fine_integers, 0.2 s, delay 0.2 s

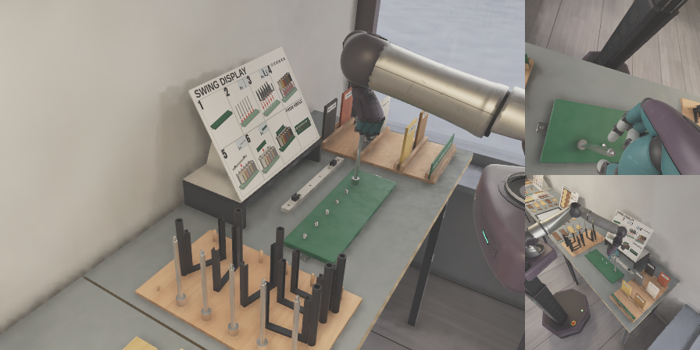R 364 -446 172, 21 -23 -95, -65 70 -31, 14, tips 15 26 124, 15 67 125, 7 43 70, -10 40 62, -21 40 57. Base. Camera 393 773 773, 17 -83 -53, -98 -21 1
36439,-44627,17198,-10915,27887,-4411,1413,1452,2603,12427,1504,6686,12518,660,4347,7026,-982,4036,6214,-2148,3957,5684,0,0,0

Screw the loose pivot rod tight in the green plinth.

36297,-44831,17150,-19815,21286,-3357,1409,1475,2626,12436,1496,6657,12511,658,4373,7376,-981,4028,6493,-2076,3887,5971,7,-3,0
